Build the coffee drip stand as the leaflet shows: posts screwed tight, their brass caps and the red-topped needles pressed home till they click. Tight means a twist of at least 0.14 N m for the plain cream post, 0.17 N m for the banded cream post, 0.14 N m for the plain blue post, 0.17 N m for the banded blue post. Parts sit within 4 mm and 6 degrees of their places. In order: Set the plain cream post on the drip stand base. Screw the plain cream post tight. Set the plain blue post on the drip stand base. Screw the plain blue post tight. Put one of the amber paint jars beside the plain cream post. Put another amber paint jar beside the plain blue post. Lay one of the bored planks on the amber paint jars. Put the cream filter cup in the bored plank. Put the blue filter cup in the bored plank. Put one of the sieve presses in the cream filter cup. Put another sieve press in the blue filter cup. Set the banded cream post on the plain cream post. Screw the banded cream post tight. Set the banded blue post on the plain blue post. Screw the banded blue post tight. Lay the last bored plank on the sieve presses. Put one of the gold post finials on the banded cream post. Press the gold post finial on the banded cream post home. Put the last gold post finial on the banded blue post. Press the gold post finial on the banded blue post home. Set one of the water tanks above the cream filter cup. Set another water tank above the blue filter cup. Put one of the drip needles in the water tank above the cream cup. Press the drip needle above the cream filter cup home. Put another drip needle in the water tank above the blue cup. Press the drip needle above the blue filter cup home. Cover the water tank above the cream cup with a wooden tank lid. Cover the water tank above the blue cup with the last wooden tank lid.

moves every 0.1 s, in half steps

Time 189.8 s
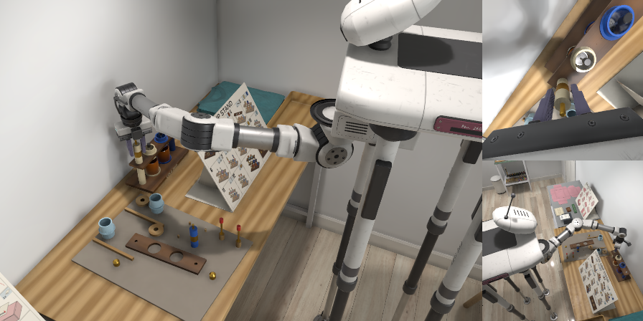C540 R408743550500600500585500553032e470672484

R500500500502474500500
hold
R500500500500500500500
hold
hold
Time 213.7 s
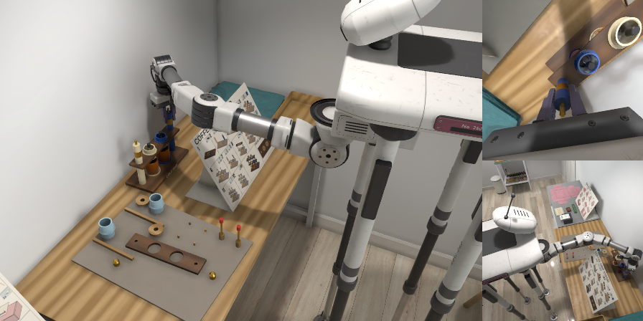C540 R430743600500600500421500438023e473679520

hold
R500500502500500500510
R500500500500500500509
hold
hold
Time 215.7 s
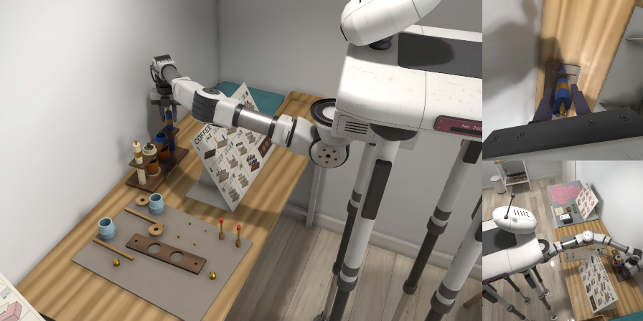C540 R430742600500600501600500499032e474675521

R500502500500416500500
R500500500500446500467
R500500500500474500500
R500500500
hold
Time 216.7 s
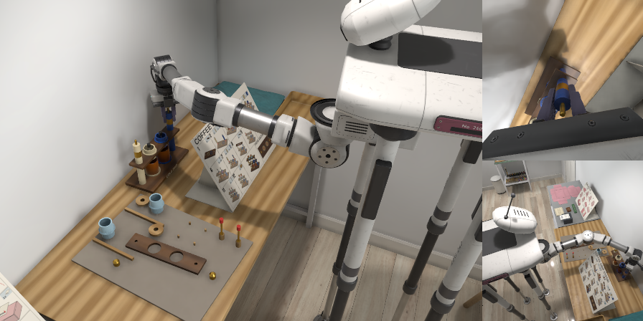C540 R430743600500600501597500526024e474675521

R500502500500592500500
R500502500500610500500
R500502500500618500500e500500502
R500502500500618500500
R500502500500618502500
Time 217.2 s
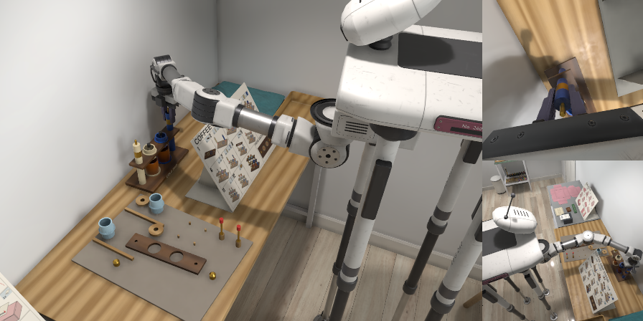C540 R430743600500600500577500436024e474675521

R500502500500618502500
R500502500500620500500
R500502500500620500500
R500502500500618500500
R500502500502618500500
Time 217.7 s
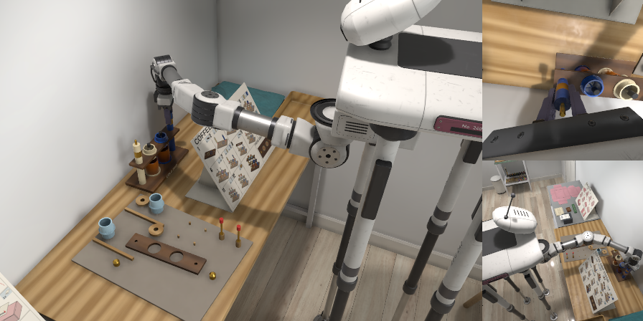C540 R430743600500600500494500400024e473678520

R500502500502618500500
R500502500502606500500
R500500500502586500500
R500500500502556500510
R500500500502526500509
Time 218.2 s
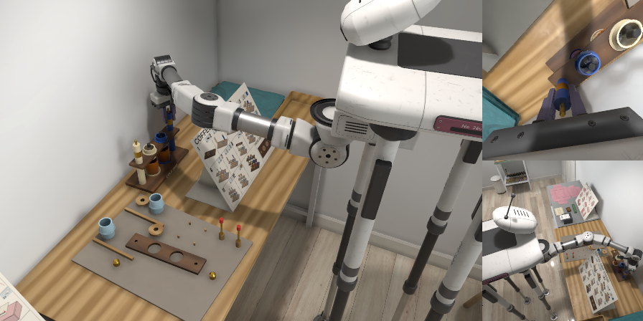C540 R430743600500600500422500438024e473679520

hold
hold
hold
hold
R500500502500488500500
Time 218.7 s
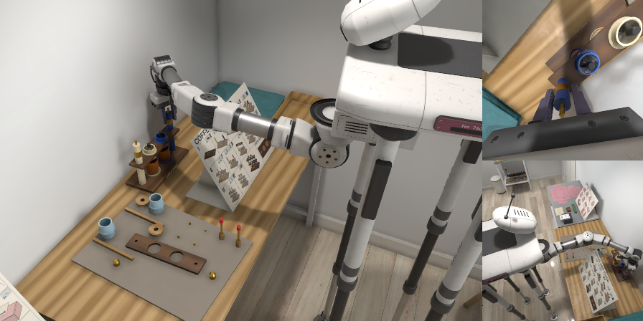C540 R430743600500600501421501438033e473679520

R500500502500466500500
R500500500500436500500
R500500498500406500500
R500498500500388500500
R500498500500382500500
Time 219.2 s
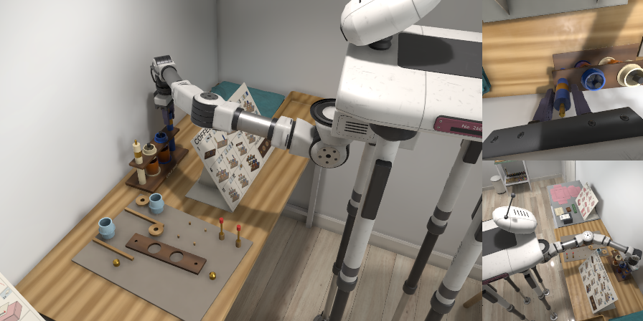C540 R430743600500600501481501402033e473678520

R500500500500382498500
R500500500500382498500
R500500500500382500500
R500500500500382500500
R500500500500382500500
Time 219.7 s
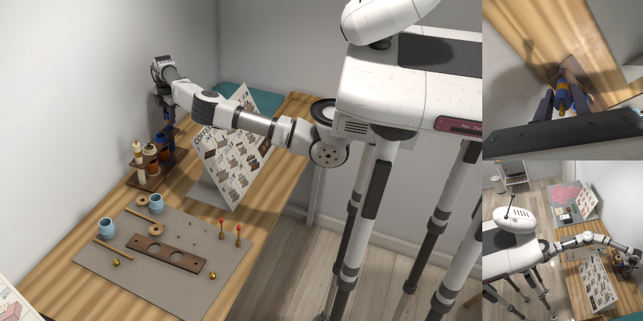C540 R430743600500600501574501433033e473677520

R500500500500382498500
R500500500500382498500e503486505
R500500500500380500500
R500498500500394500500
R500500500500416500500
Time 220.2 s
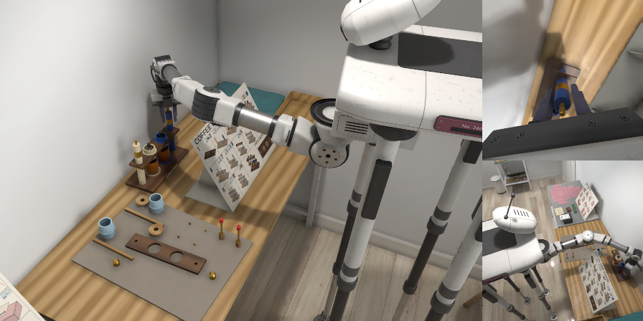C540 R430743600500600501597500524033e474674521

R498500500500446500500
R500500502500474500500
hold
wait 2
R500500500500500500467
hold
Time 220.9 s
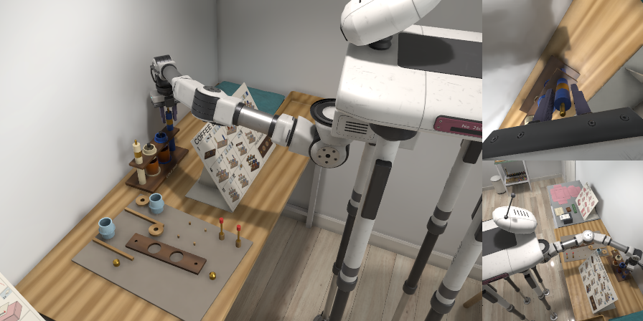C540 R430743600500600501591500541033e474674521

hold
hold
hold
hold
R500502500500512500500
R500502500500534500500
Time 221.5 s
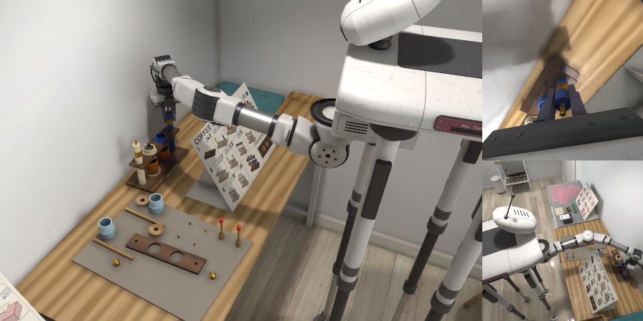C540 R430743600500600501591500540024e474674521

R500502500500564500500
R500502500500594500500
R500502500500612500500
R500502500500618500500
R500502500500618500500
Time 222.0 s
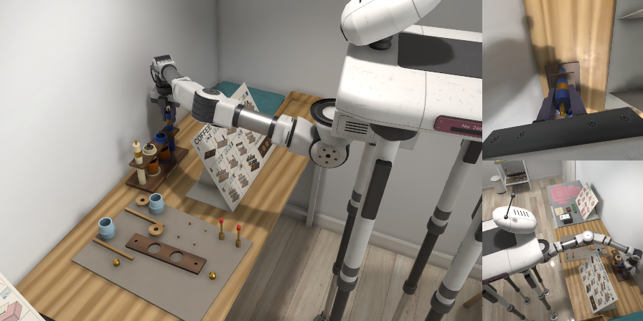C540 R430743600500600500592500462024e474676521

R500502500500618500500
R500502500500618502500
R500502500502618501500
R498502500502620500500
R498502500500620500500
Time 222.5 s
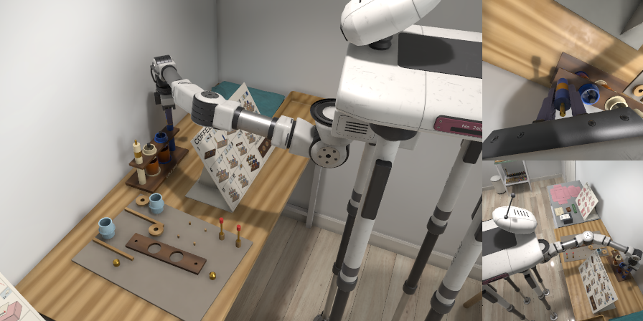C540 R430743600500600501525501403024e473678520

R500502500500618500500
R500502500502618500500
R500502500502606500500
R500500500502584500500
R500500500502554500510
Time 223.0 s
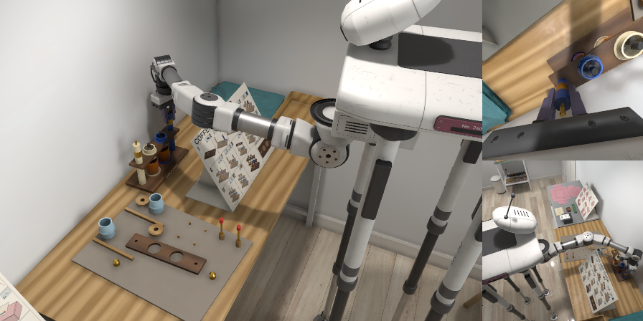C540 R430743600500600500429500429024e473679520

R500500502502526500509
hold
hold
hold
R500500498500500500500
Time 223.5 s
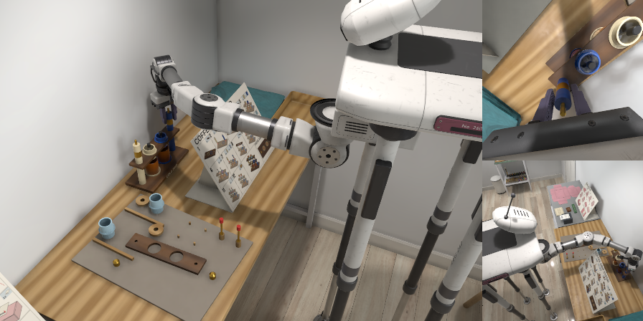C540 R430743600500600501422500438033e473680520

R500500500500488500500
R498500500500466500500
R498500500500436500500
R500500500500408500500
R502500500500390500500
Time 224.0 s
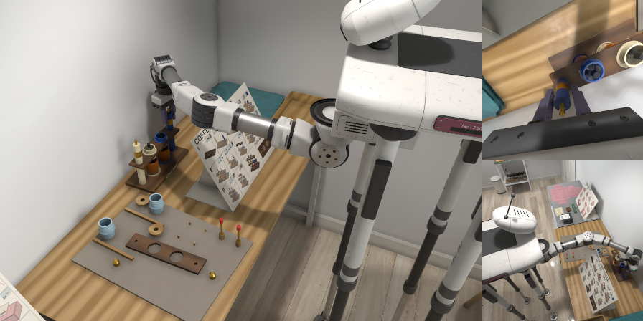C540 R430743600500600501452501412033e473679520

R500500500500382500500
R500500500500380500500e501488504
R500500500500380498500
R500498500500382498500
R500500500500382500500
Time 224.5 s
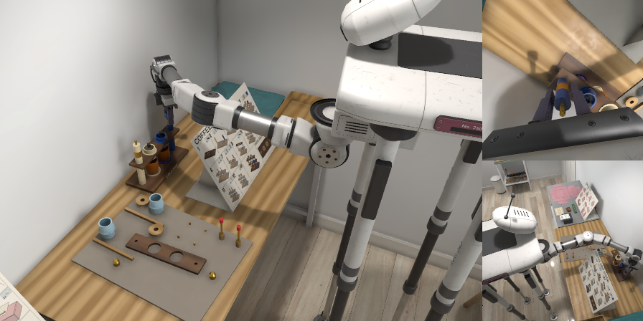C540 R430743600500600501542501409033e473677520

R500500500500382500500
R500500500500382500500
R498500500500382500500
R500500500500382500500
R500500500500394500500
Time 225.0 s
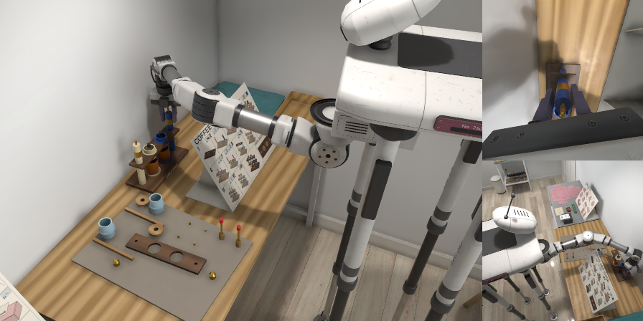C540 R430743600500600501600500499033e474675521

R500500500500416500500
R500500500500444500467
hold
hold
R500500500500500500500
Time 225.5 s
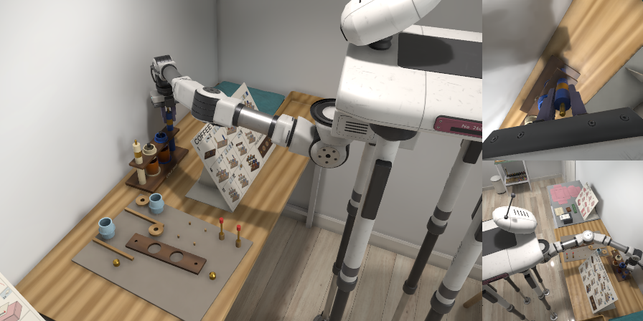C540 R430743600500600501591500541024e474674521

R500500500
hold
R500502500500512500500
R500502500500534500500
R500502500500564500500
R500502500500594500500
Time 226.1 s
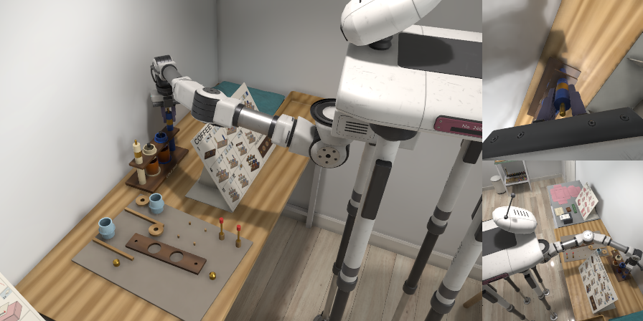C540 R430743600500600501598500519023e474675521

R500502500500612500500
R500502500500618500500
R500502500500618500500
R500502500500618500500
R500502500500618500500e500502500
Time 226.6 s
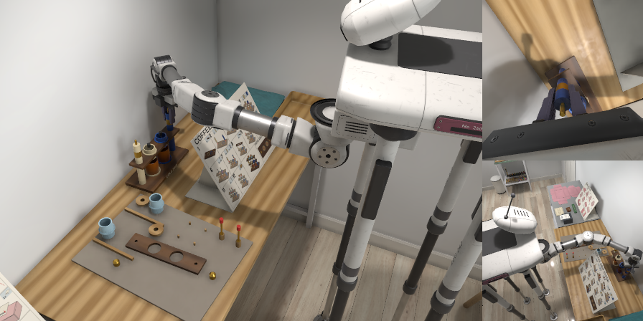C540 R430743600500600501569501428023e473677520

R500502500500618500500
R500502500500618500500
R500502500500620500500
R500502500500620500500
R500502500500618500500
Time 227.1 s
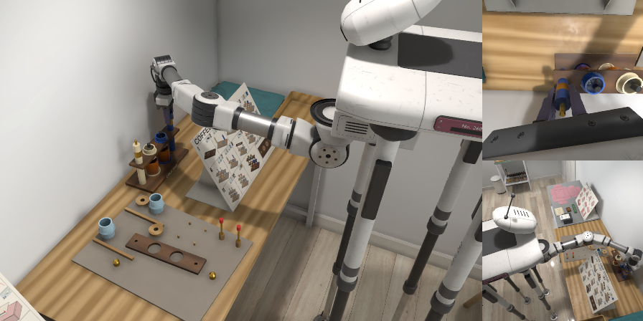C540 R430743600500600500473500404023e473678520

R500502500502606500500
R500502500502584500500
R500500500500556500500
hold
hold
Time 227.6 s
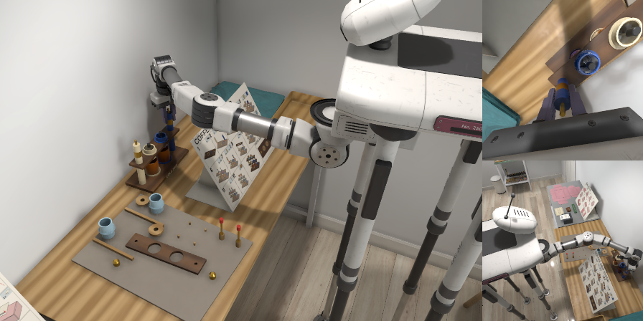C540 R430743600500600500422500438023e473679520

R500500500502500500500
hold
hold
R500500502500500500510
R500500502500500500509
hold
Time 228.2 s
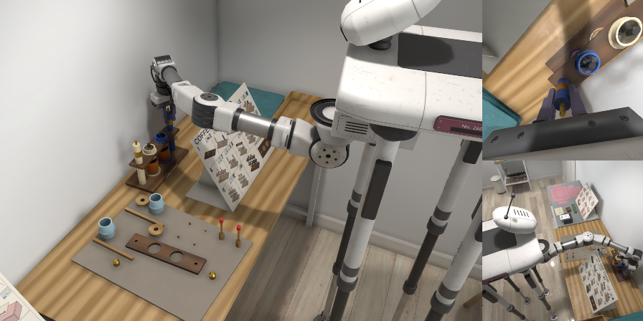C540 R430743600500600500422500438023e473679520

R500500500
hold
hold
R500500500502496500500
R500500500500478500500
R500500500500452500500
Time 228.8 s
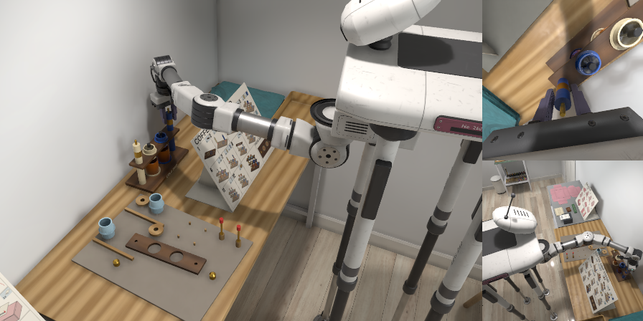C540 R430743600500600501425500434032e473679520

R500500500500420500500
R498500500500396500500
R498500500500384500500
R500500500500382500500
R500500500500382500500
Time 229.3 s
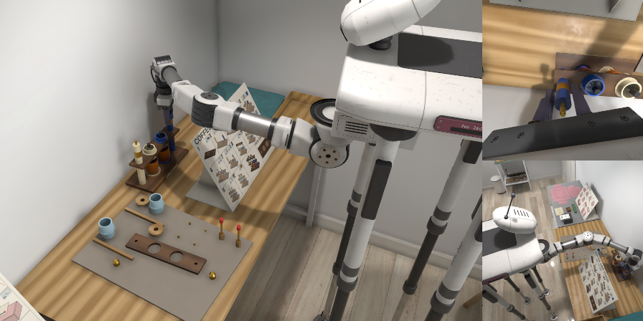C540 R430743600500600501501501400032e473678520

R500500500500382498500
R500500500500382498500
R500500500500382500500e502484501
R500500500500382500500
R502500500500382500500
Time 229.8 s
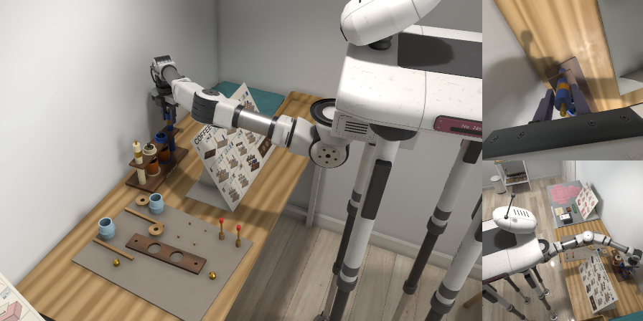C540 R430743600500600501586501450032e474676521

R500500500500380500500
R500500500500384500500
R500500500500404500500
R500500500500430500467
R500500500500462500500
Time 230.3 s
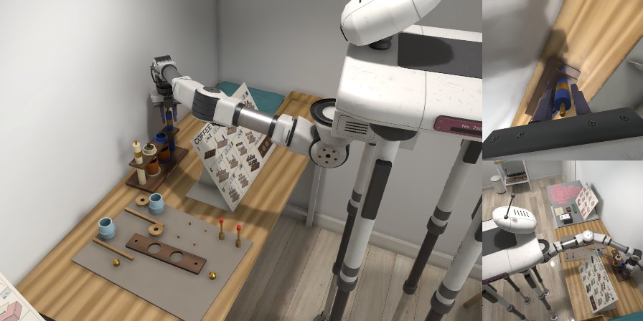C540 R430743600500600501594500535032e474674521

hold
R500500500500498500500
hold
hold
R500500500500504500500
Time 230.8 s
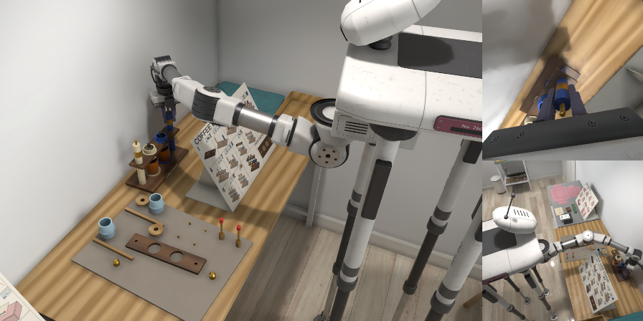C540 R430743600500600501591500541024e474674521

R500500500500524500500
R500502500500548500500
R500502500500580500500
R500502500500602500500
R500502500500616500500
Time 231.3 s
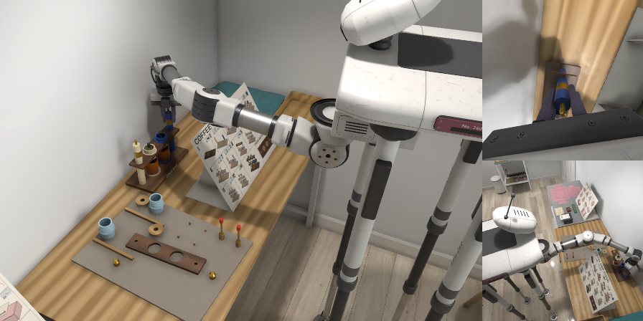C540 R430743600500600501600500492024e474675521

R500502500500618500500
R500502500500618500500
R500502500500618500500
R500502500500620500500
R500502500500620500500
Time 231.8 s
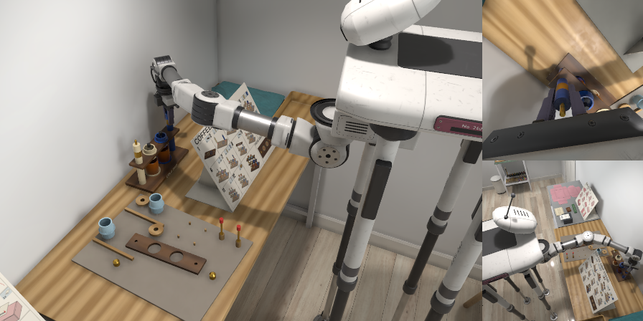C540 R430743600500600500553500415024e473678520

R500502500502618500500
R500502500502618500500
R500502500502618500500
R500500500502616500500
R500500500502596500500
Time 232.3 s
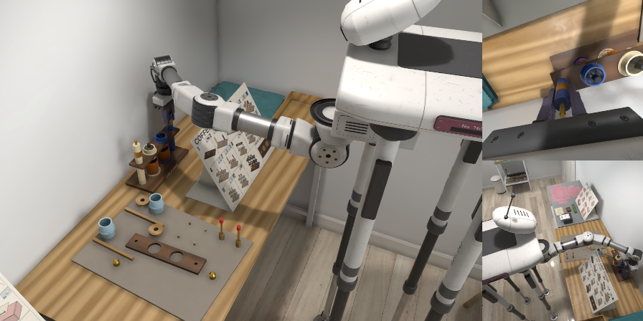C540 R430743600500600500446500416024e473679520

R500500500502570500510
R500498500502538500509
R500498500502516500500
hold
hold
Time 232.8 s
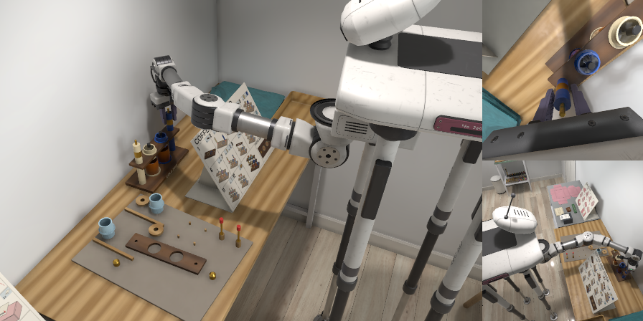C540 R430743600500600501421500438033e473680520

hold
R500502502500496500500
R500502502500476500500
R500500500500452500500
R500498500500420500500
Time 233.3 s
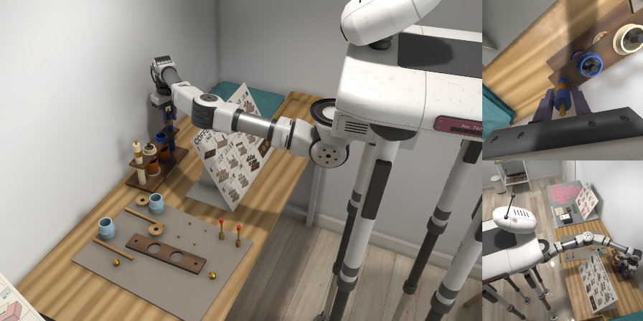C540 R430743600500600501432501427033e473680520

R500500500500396500500
R500500500500384500500
R500500500500382498500e503486503
R500500500500382498500
R500500500500382500500
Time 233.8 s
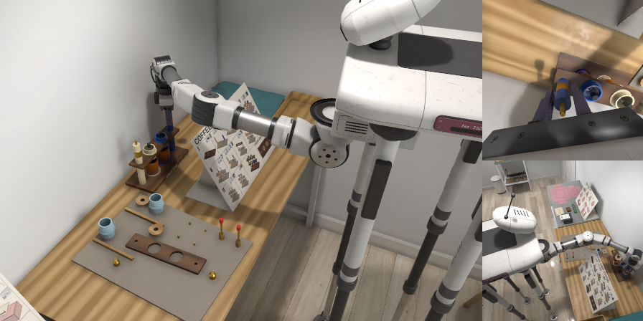C540 R430743600500600501512501401033e473677520

R500500500500382500500
R500500500500382500500
R500500500500382500500
R500500500500382500500
R500500500500380498500
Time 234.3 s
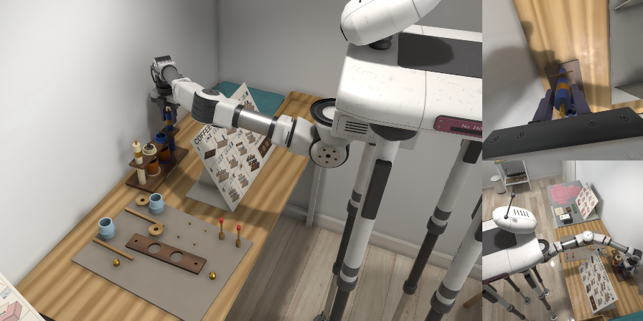C540 R430743600499600501595501468033e474676520

R500500500500384498500
R500500500500404500500
R502500500500430500500
R500500500500462500500
R500500500500486500500
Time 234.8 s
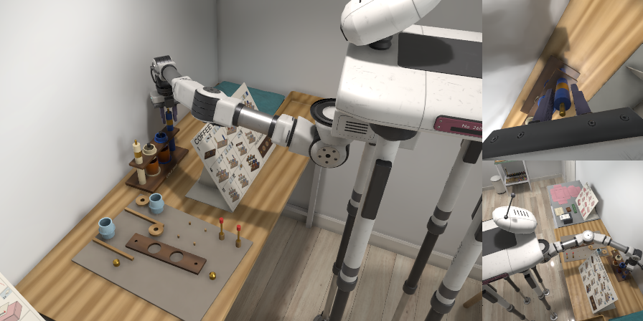C540 R430743600500600501592500540033e474674521

hold
R500500500
hold
R500500500500500500467
hold
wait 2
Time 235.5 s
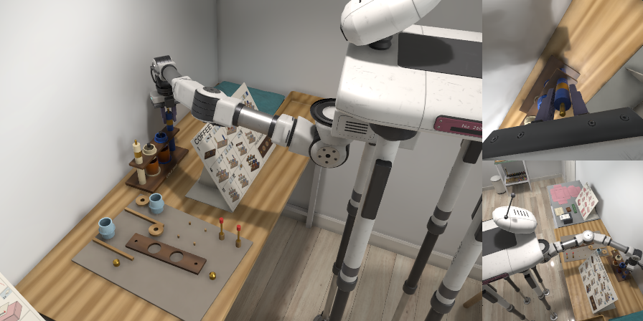C540 R430743600500600501591500541024e474674521

hold
hold
R500502500500512500500
R500504500500534500500
R500506500500564500500
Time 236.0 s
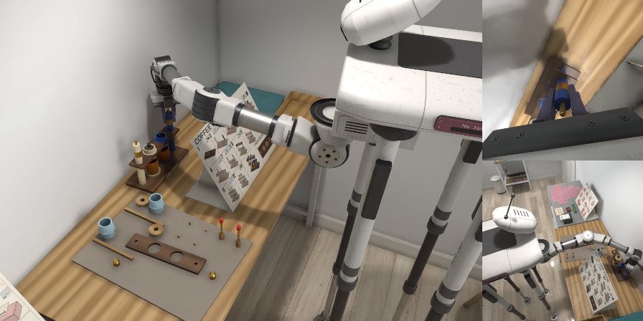C540 R430743600500600501595500531024e474675521

R500506500500592500500
R500506500500612500500
R500506500500618500500
R500506500502620500500
R500506500502620500500
